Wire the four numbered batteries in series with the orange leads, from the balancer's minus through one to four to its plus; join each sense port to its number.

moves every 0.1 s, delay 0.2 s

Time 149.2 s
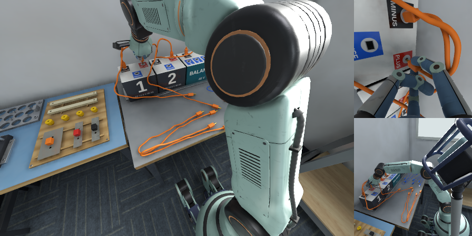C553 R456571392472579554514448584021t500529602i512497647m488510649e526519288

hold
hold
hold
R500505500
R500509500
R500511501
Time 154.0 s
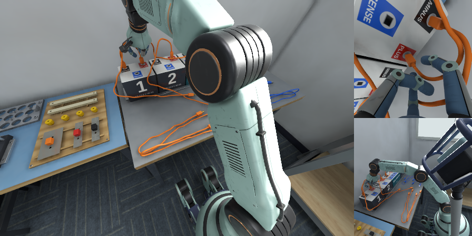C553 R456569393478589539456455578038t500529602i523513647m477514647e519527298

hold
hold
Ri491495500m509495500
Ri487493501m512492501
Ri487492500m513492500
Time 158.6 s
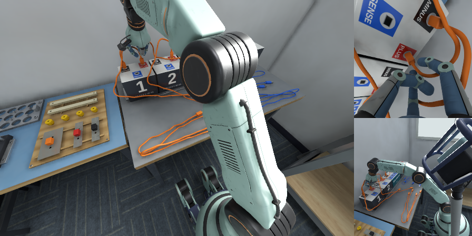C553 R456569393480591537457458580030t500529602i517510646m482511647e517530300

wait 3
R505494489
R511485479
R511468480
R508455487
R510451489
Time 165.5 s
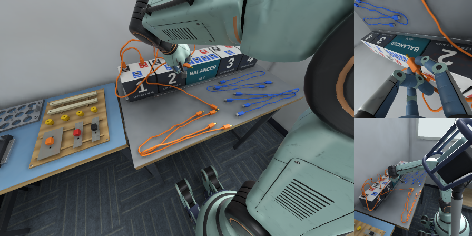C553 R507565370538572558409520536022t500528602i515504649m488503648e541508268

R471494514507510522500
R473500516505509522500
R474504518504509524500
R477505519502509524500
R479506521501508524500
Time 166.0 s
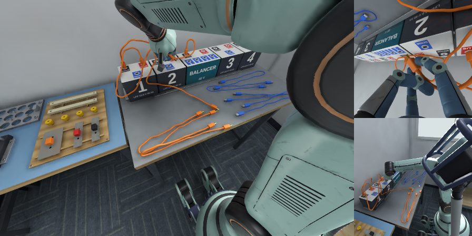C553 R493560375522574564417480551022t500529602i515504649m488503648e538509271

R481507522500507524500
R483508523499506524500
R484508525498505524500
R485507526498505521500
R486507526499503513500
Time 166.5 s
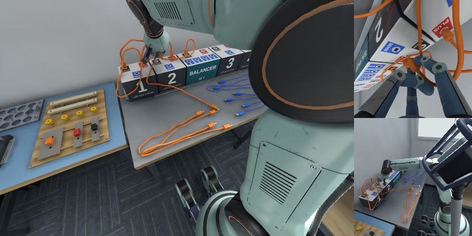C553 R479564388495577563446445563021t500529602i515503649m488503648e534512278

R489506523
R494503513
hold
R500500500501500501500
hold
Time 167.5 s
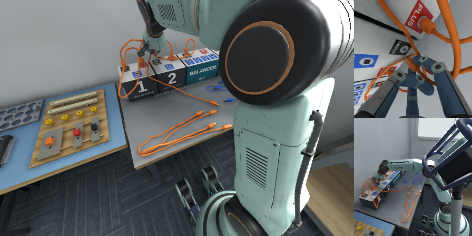C553 R472567400482576562461436566021t500529602i515501649m488504648e530516286

R501506502492500510500
R501506502493500509500
R501506501495500506500
R500507500498500502500
R500506500
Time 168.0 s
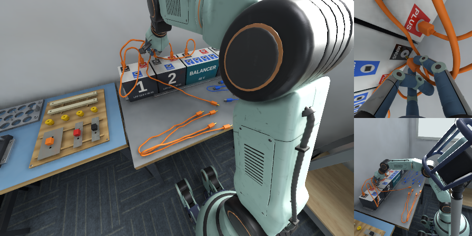C553 R472569400472579554469439573021t500529602i515501649m488504648e531518289

R500505500
R500503500
hold
hold
hold
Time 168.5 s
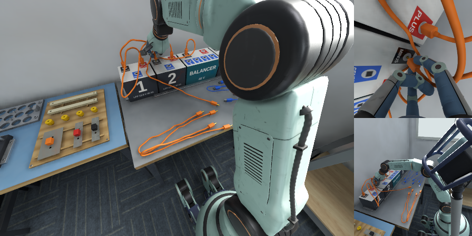C553 R472572400470580553470440574022t500529602i515501649m488504648e531518289

R500505501
R500509501
R500511500
R500511500
R500509501
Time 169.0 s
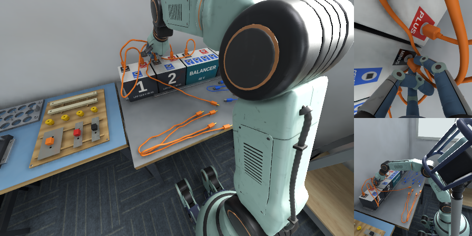C553 R472574400470580553470440574022t500529602i514502649m488505648e531518289

hold
R500507501
hold
hold
Ri503503500m496503500
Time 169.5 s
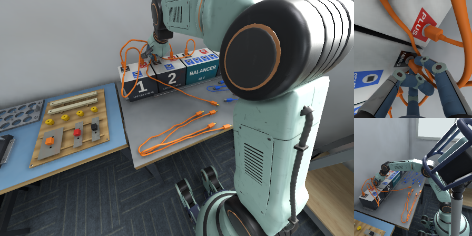C553 R472575400470579553470439574022t500529602i514503649m488508649e531518289

Ri510506499m490506499
hold
Ri510506499m489506500
Ri506505500m496502500
Ri502504500
Ri499503500m501499499
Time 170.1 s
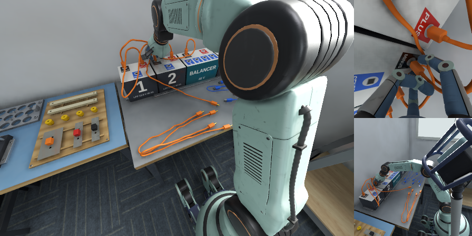C553 R472576400470580553470440574036t500529602i522508647m479513648e531518289

hold
Ri500502500m500499499
Ri500502500
hold
hold
R499497501498498498500
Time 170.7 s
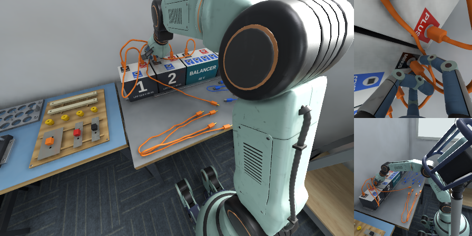C553 R472576400470580553470440574037t500529602i522511646m477513647e531518289

R499494502497495496500
R499491502495492495500
R500488502494490494500
R499487502494489493500
R499487501494490493500
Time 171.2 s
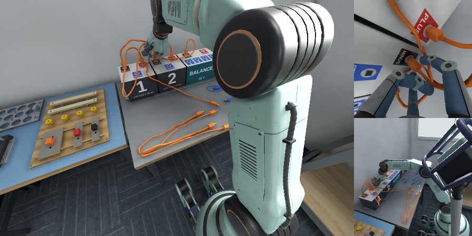C553 R472573400471584545460446574037t500529602i522511646m477513647e529520292

R499490501495492495500
R499493501496494496500
R500496501498497498500
hold
hold
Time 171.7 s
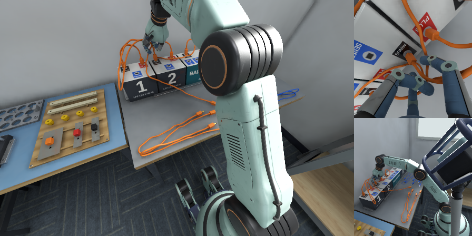C553 R472568400474591533444458571037t500529602i522511646m477512647e526528302

hold
hold
Ri490495500m509496500
Ri487494501m513493501
Ri487494500m514493500
Rm510494499
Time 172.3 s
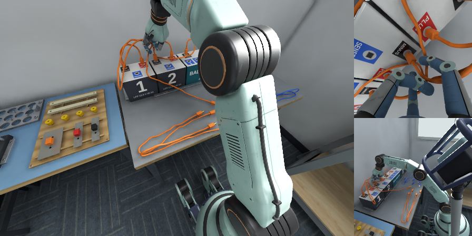C553 R472568400474591533444458571035t500529602i520510646m478512647e526528302

hold
R500501500
hold
hold
Rm506498498
Rm508497497
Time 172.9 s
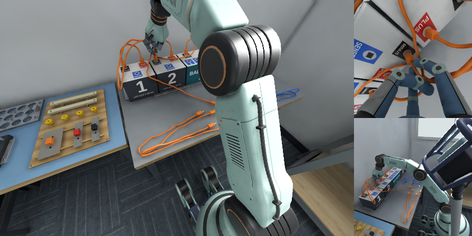C553 R472568400474591533444458571017t500529602i510504647m490505648e526528302

Rm510495496
Rm511495494
Rm512494493
Ri494501499m512494492
R500505500i490502499m512494492
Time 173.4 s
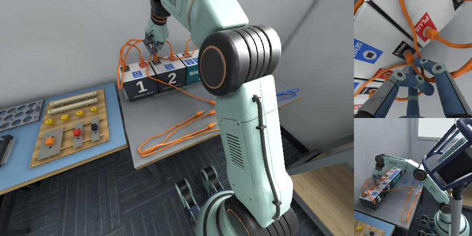C553 R472568400474591533444458571016t500529602i511503647m492504648e526528302

R500510500i487503498m512494492
R500513500i484504496
R500516501i481503494m512493492
R499519502i479500491m512490492
R499520501i477496488m511488493
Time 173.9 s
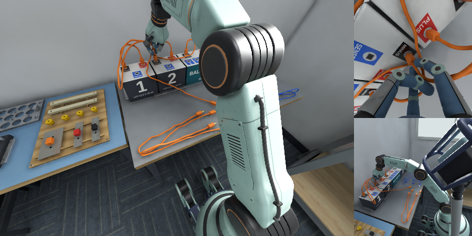C553 R472569400473590534444457571017t500529602i510506649m493506646e526527302

R499519501i477493486m512485493
hold
Ri498493497m502494501
Ri497488494m505492499
R499516502i497483492m509491497
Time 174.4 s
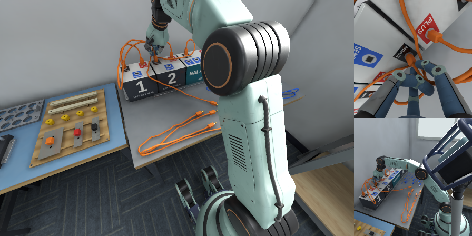C553 R472571400472589535444455570019t500529602i508509649m490507647e526526301

R499510502i496478491m513489495
R499504501i493474489m515488493
R499499500i489474488m516488491
R499496499
R500496499
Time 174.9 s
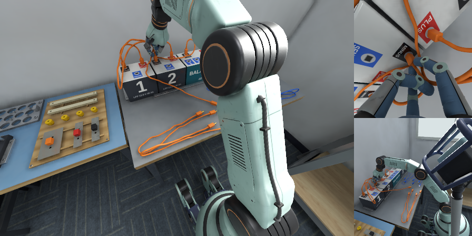C553 R472571400473590535444456570018t500529602i513503647m491504648e526527301

Ri501520508m500503497
Rm496509498
Rm493515500
Ri504511504m497509500
Ri506518506m500501501
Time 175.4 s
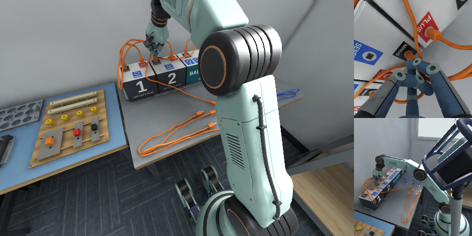C553 R472569400474591533444458571013t500529602i504495643m493503646e526528302

R500500500i509524507m502495501
Ri511531507m503494500
R498500502i514535507m503495500
Ri515536506
Ri504510502m501499500
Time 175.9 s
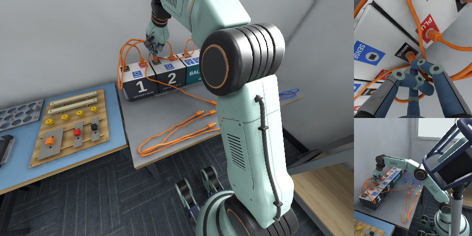C553 R473569399474591533444458571014t500529602i506501645m491507647e526527302

Ri494485498m500502501
Ri491478496m499503502
Ri492483496m499504502
Ri496491497m498506503
Ri506498498m492508502
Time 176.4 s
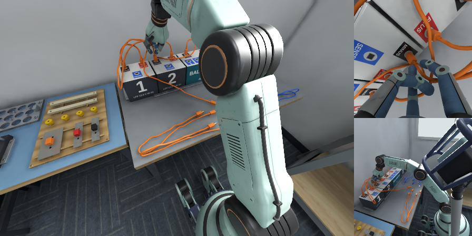C553 R472569400474591533444458571019t500529602i511513650m494503646e526528302

Ri508499497m489509499
Rm489508499
Rm491504499
Rm496502501
Ri503501501m498500501
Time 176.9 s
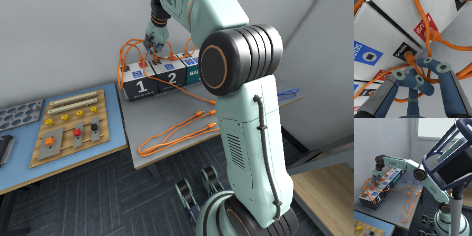C553 R472569400474591533444458571026t500529602i515509646m485509646e526528302

Rm500500501
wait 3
R507495491
R514487482
R515471482
R512460487
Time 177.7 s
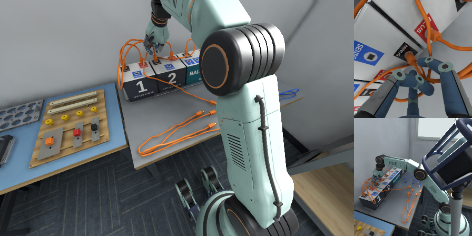C553 R473569398474591533444458571029t500529602i517510646m483510647e527526300

R515457488
R521460485499500499500
R530473481495497494500
R536487478491494489500
R539503477488493485500
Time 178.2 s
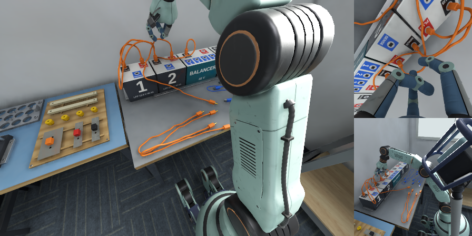C553 R483549390474591533444458571030t500529602i518510646m482510647e531520294

R539515477487493484500
R537525479486492483500
R536530480486492483500
R533533481486492483500
R532535482486492483500
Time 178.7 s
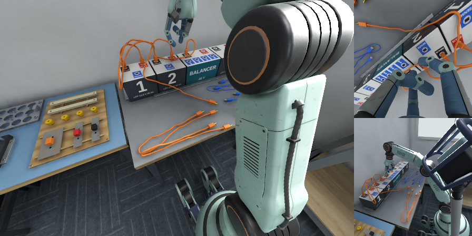C553 R503551378495599512428488568030t500529602i518510646m482510647e534519293

R530537483486492483500
R529539485486492483500
R527540485486492483500
R525541486487492483500
R524542486487492484500
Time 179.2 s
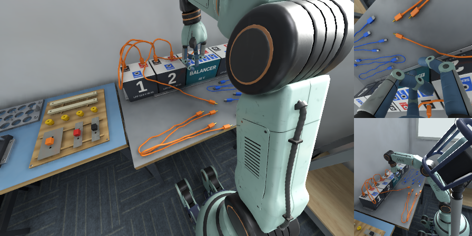C553 R522570368526596489421528555030t500529602i518510646m482510647e534519293

R522541488488493486500
R517535491493496491500
R511526494
R506513497
hold
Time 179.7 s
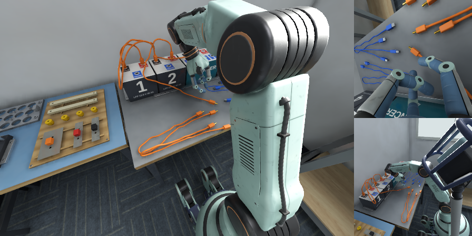C553 R535591360551582475426557536031t500529602i518510646m482510647e532522296

hold
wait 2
R499500499 B500499500
R497500499 B500498500
R496500499 B500496500
R496500498 B500495500
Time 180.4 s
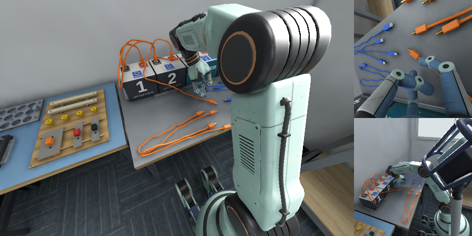C553 R536594360552582475427557536031t500529602i518510646m482510647e532521296

R495500497 B500494500
R493500497 B500493500
R492500497 B500491500
R492501497 B500490500
R491501496 B500489500
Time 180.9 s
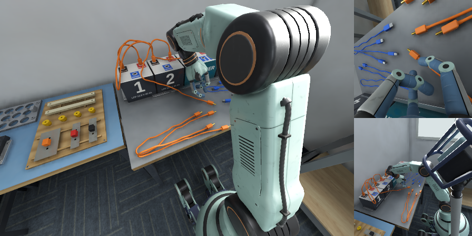C553 R533594358552582475427558536031t500529602i518510646m482510647e532521295

R489500495 B500489500
R488500495 B500488500
R488500495 B500487500
R488500494 B500486500
R487500494 B500485500
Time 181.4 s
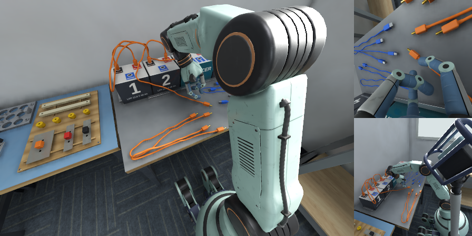C553 R528595356552582475427558536030t500528602i518510646m482510647e530521295

R486500494 B500485500
R485500494 B500484500
R485500493 B500484500
R486500493 B500484500
R485500493 B500483500
